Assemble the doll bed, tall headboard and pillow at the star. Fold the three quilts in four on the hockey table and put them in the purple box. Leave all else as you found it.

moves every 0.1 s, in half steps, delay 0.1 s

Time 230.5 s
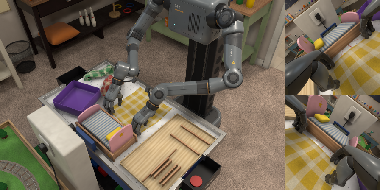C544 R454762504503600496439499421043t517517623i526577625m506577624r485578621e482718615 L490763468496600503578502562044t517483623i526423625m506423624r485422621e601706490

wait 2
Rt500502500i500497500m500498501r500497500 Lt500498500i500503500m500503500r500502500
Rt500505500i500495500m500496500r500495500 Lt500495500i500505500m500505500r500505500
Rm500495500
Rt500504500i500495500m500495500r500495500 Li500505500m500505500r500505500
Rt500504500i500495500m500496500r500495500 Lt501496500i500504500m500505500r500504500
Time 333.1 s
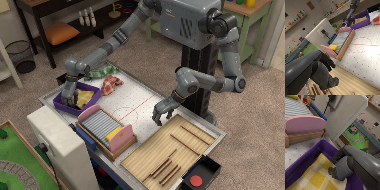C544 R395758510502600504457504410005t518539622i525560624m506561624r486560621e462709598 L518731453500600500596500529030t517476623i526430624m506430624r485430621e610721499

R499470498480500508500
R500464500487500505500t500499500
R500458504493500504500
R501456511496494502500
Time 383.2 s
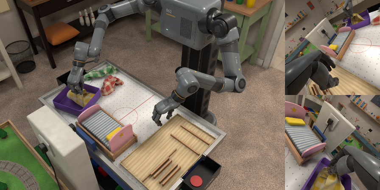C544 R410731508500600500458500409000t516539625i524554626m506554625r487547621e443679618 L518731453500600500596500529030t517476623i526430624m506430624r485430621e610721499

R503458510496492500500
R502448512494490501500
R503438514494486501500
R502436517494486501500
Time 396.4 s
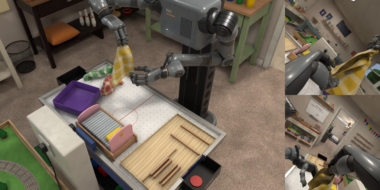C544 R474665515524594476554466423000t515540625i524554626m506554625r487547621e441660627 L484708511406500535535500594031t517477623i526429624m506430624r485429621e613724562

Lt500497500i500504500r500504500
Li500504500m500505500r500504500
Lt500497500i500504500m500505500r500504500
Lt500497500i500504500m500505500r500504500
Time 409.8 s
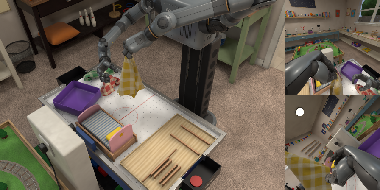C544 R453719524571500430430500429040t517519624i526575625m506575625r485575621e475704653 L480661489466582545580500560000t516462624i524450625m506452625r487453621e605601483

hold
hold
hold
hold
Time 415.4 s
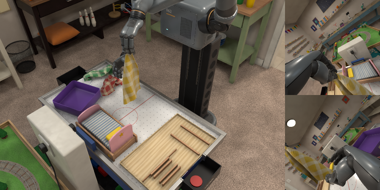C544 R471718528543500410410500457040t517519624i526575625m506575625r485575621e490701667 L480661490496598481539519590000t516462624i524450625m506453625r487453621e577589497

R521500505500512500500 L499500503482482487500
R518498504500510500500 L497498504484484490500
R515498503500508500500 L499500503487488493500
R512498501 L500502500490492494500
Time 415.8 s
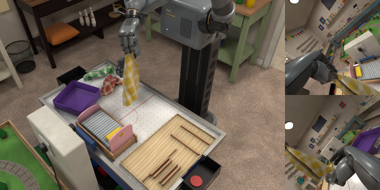C544 R475718529536500407407500464040t517519624i526575625m506575625r485575621e495702668 L480660490507595470529527592000t516462624i524450625m506453625r487453621e568588503

R507500501500504500500 L499502498493494495500
R505500502 L499500498496496497500
hold
hold
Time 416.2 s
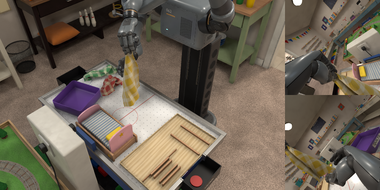C544 R476718529533500406406500467040t517519624i526575625m506575625r485575621e498702669 L480661490511593466527530592000t516462624i524450625m506453625r487453621e564588506

hold
hold
hold
hold
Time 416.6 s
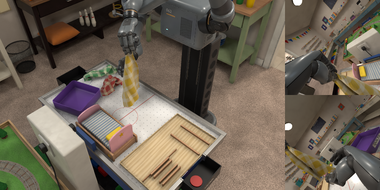C544 R476718529534500406406500466040t517519624i526575625m506575625r485575621e498702669 L480661490511593466527530592000t516462624i524450625m506453625r487453621e564588506

hold
hold
hold
hold
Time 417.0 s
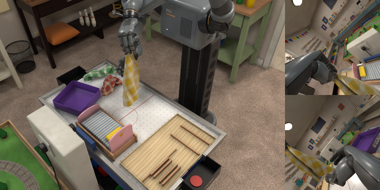C544 R476718529534500406406500466040t517519624i526575625m506575625r485575621e498702669 L480661490511593466527530592000t516462624i524450625m506453625r487453621e564588506

hold
hold
hold
hold
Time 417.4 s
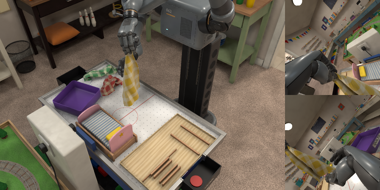C544 R476718529534500406406500466040t517519624i526575625m506575625r485575621e498702669 L480661490511593466527530592000t516462624i524450625m506453625r487453621e564588506

hold
hold
hold
hold
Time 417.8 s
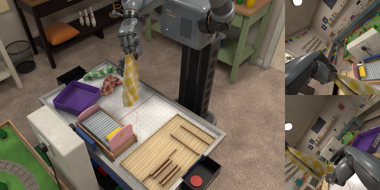C544 R476718529534500406406500466040t517519624i526575625m506575625r485575621e498702669 L480661490511593466527530592000t516462624i524450625m506453625r487453621e564588506

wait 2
R506500495500504500500t500501500i500499500r500496500
R513500491500510500500t500507499i500496499m500498499
R521500484500514500500t500502500i500497500m500498500r500498500
R528502481500520500500t500504500i500497500r500499500e550536479
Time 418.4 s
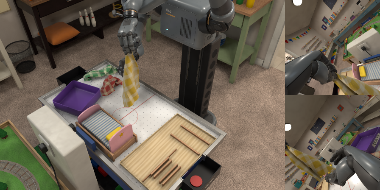C544 R478718528529500404404500471035t517522623i526573624m506574624r485572621e500705667 L480661490511593466527530592000t516462624i524450625m506453625r487453621e564588506

R534504475500526500500t501512498i499493499m500496500e595552466
R542506472500530500500t500501500i500499500m500499500e621552455
R542504467500530500500t500497500m500499500e626544443
R536502461500528500500e617532435
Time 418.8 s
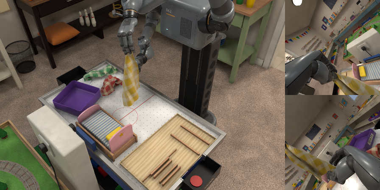C544 R485719522510500400400500490026t517528623i526569624m506571624r485572621e523715658 L480661490511593466527530592000t516462624i524450625m506453625r487453621e564588506

R524502456500524500500e588526431
R514500452500520500500 L498500501
R507500458500514500500e515526447
R504500464499510498500e486524460
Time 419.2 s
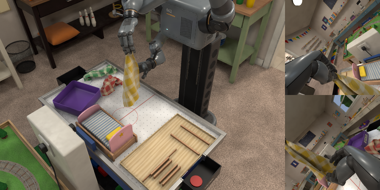C544 R489719514494500400400500506032t517522623i526571625m506572624r485572621e536720647 L480661490511593466527530592000t516462624i524450625m506453625r487453621e564588506

R502500474499508498500e476520472
R501500481502506499500e483514480
R502500490e490508489
R501500497500500500500
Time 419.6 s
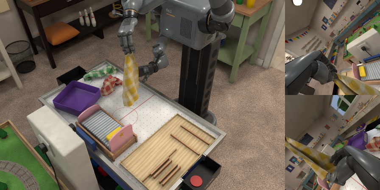C544 R489719508487500401401500513033t517522623i526571625m506572624r485572621e533724640 L480661490511593466527530592000t516462624i524450625m506453625r487453621e564588506

hold
hold
hold
hold
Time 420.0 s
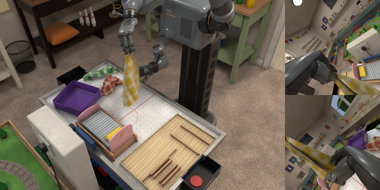C544 R489719508487500401401500513033t517522623i526571625m506572624r485572621e533724640 L480661490511593466527530592000t516462624i524450625m506453625r487453621e564588506

hold
hold
hold
hold
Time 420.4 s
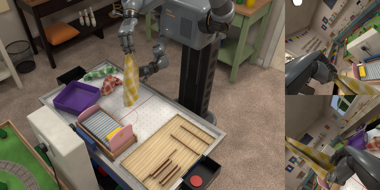C544 R489719508487500401401500513033t517522623i526571625m506572624r485572621e533724640 L480661490511593466527530592000t516462624i524450625m506453625r487453621e564588506

hold
hold
hold
hold
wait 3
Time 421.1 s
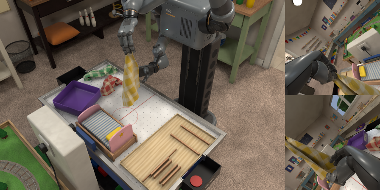C544 R489719508487500401401500513033t517522623i526571625m506572624r485572621e533724640 L480661490511593466527530592000t516462624i524450625m506453625r487453621e564588506

hold
hold
hold
R500500496e491502496
R500500491e481506494
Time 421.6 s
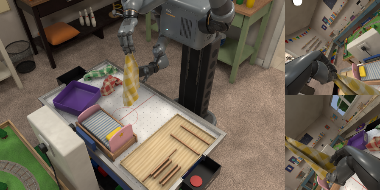C544 R489719508487500401401500513033t517522623i526571625m506572624r485572621e533724640 L480661490511593466527530592000t516462624i524450625m506453625r487453621e564588506

R498500488e475510491
R498500483e475512486
R498500479e474512480
R499500476e475512477
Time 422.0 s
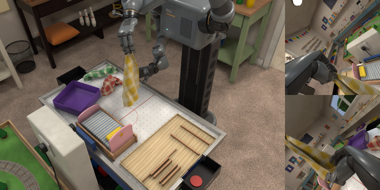C544 R489719504487500401401500513033t517522623i526571625m506572624r485572621e527727636 L480661490511593466527530592000t516462624i524450625m506453625r487453621e564588506

R497500477e475510477
R499500480e475508482
R499500485e475506486
R497500490e477506490
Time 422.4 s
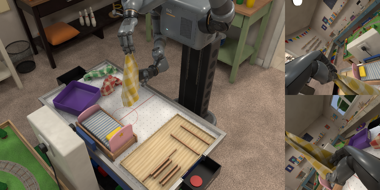C544 R489719500487500401401500513033t517522623i526571625m506572624r485572621e521729632 L480661490511593466527530592000t516462624i524450625m506453625r487453621e564588506

Re487504496
hold
hold
hold
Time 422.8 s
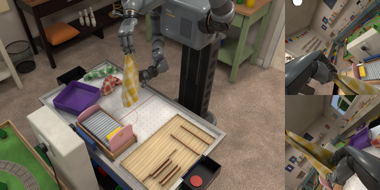C544 R488719499487500401401500513033t517522623i526571625m506572624r485572621e520729632 L480661490511593466527530592000t516462624i524450625m506453625r487453621e564588506

Rt500504500i500495500m500495500r501494500
hold
Ri500495500m500495500r501494500
Rt500503500i500495500m500495500r501494500
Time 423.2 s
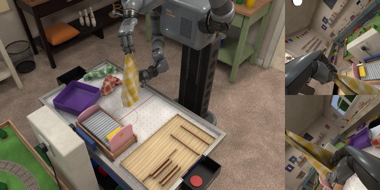C544 R488719499487500401401500513027t517525623i525568625m506568624r486567621e520729632 L480661490511593466527530592000t516462624i524450625m506453625r487453621e564588506

Rt500503500i500495500m500495500r501494500
Ri500495500m500495500r501494500
Rt500503500i499495500m500495500r501494500
Rt500503500i499495500m500495500r501494500
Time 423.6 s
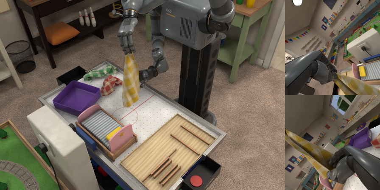C544 R488719499487500401401500513018t517528623i525562625m506562624r486560621e520729632 L480661490511593466527530592000t516462624i524450625m506453625r487453621e564588506

Rt500503500i499494500m500495500r501494499
Rt500504500i499494500m500495500r501494499
Rt500504500i499494500m500495500r501494500
Rt500504500i499494499m500495500
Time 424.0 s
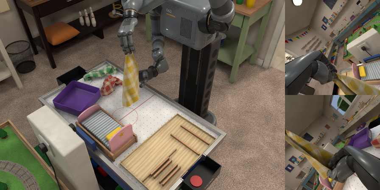C544 R488719499487500401401500513008t517531623i524556625m506556625r487553621e520729632 L480661490511593466527530592000t516462624i524450625m506453625r487453621e564588506

Rt500504500i499494499m500495500r500496500
Rt500504500m500495500
Rt500504500i500497499m500495500
Rt500505500
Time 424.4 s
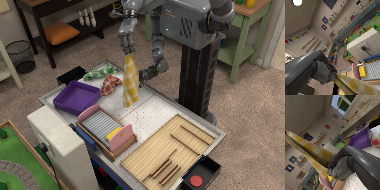C544 R488719499487500401401500513000t517535624i524550625m506550625r487548621e520729632 L480661490511593466527530592000t516462624i524450625m506453625r487453621e564588506

Rt500506500
Rt500507499
Rt501507498m500498498
Rt502516494i499492497m500495497
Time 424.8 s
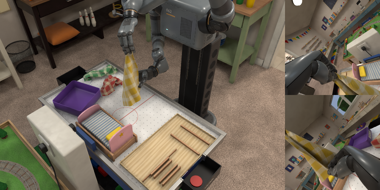C544 R488719499487500401401500513000t516536625i524550625m506549626r487547621e520729632 L480661490511593466527530592000t516462624i524450625m506453625r487453621e564588506

Rt503524491i499487495m500492496
Rt503526489i499485494m500492496
Rt503524490
hold
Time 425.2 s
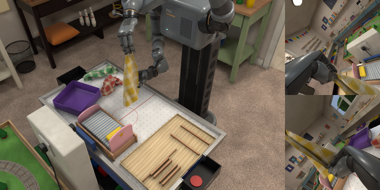C544 R488719499487500401401500513000t516540623i524549624m506547625r487547621e520729632 L480661490511593466527530592000t516462624i524450625m506453625r487453621e564588506

hold
hold
hold
hold
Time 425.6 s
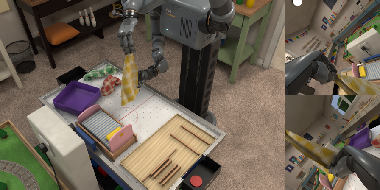C544 R488719499487500401401500513000t515541623i523547624m506547625r487547621e520729632 L480661490511593466527530592000t516462624i524450625m506453625r487453621e564588506

hold
hold
hold
hold
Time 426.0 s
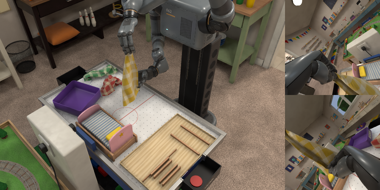C544 R488719499487500401401500513000t515541623i523547624m506547625r487547621e520729632 L480661490511593466527530592000t516462624i524450625m506453625r487453621e564588506

hold
hold
hold
hold
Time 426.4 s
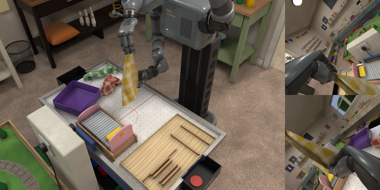C544 R488719499487500401401500513000t515541623i523547624m506547625r487547621e520729632 L480661490511593466527530592000t516462624i524450625m506453625r487453621e564588506

hold
hold
hold
hold
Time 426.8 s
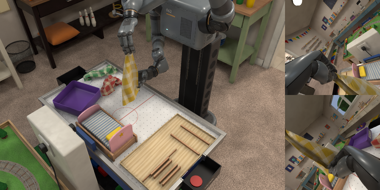C544 R488719499487500401401500513000t515541623i523547624m506547625r487547621e520729632 L480661490511593466527530592000t516462624i524450625m506453625r487453621e564588506

hold
hold
hold
hold
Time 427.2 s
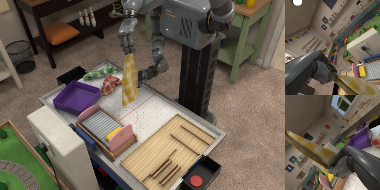C544 R488719499487500401401500513000t515541623i523547624m506547625r487547621e520729632 L480661490511593466527530592000t516462624i524450625m506453625r487453621e564588506

hold
hold
hold
hold
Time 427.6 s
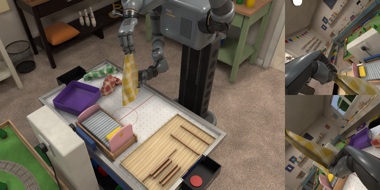C544 R488719499487500401401500513000t515541623i523547624m506547625r487547621e520729632 L480661490511593466527530592000t516462624i524450625m506453625r487453621e564588506

hold
hold
R498498501501496502500 L502498499502498499500
R495498503503490501500 L504500495503496501500
R489496506503484501500 L506500495503496501500
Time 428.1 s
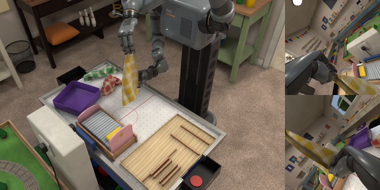C544 R488719499488500401401500512000t515541623i523547624m506547625r487547621e519729632 L480661490511594467526530592000t516462624i524450625m506453625r487453621e564588506

R486492507503480501500 L506500495504496500500
R484490508504474503500 L510500493505494502500
R483488511506468503500 L511500490507492501500
R481486512506466503500 L512500489507492501500
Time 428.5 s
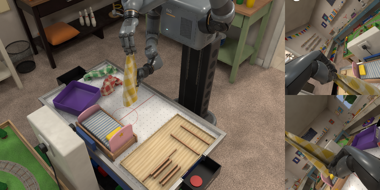C544 R486718500503502400400499497000t515541623i523547624m506547625r487547621e508727637 L482661489512595470523527594000t516462624i524450625m506453625r487453621e565588505

R480486510504466503500 L513502491507492501500
R480486510504466503500 L514502493507492501500
R480486510506466503500 L514502493505492502500
R482484509506466503500 L517504493506494503500
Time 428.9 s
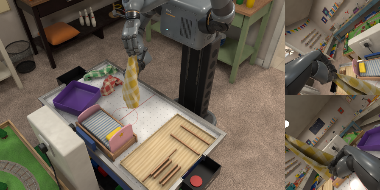C544 R483715503527507404404497472000t515541623i523547624m506548625r487547621e483717644 L484661487512596476517522596000t516462624i524450625m506453625r487453621e567589502

R482486509505466502500e397402506 L517504493508494503500
R482486509505466502500e406396502 L517502493507492501500
R480486510506466503500e421396496 L517504493507492501500
R482484509506466503500e437404492 L517506493507492501500
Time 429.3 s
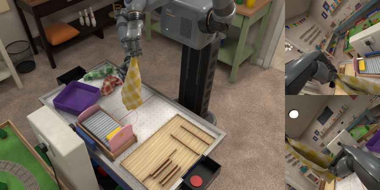C544 R480712505550511414414496449000t515542623i524548624m506548625r487547621e461697645 L488662486512598481512517598000t516462624i524450625m506453625r487453621e570589500

R482484509506468503500e454416490 L515504494507492501500
R482484509506468503500 L518506495507492501500
R485484510506466503500i499487494 L518506495508492503500
R487484509504466503500e483460489 L518506495508492503500
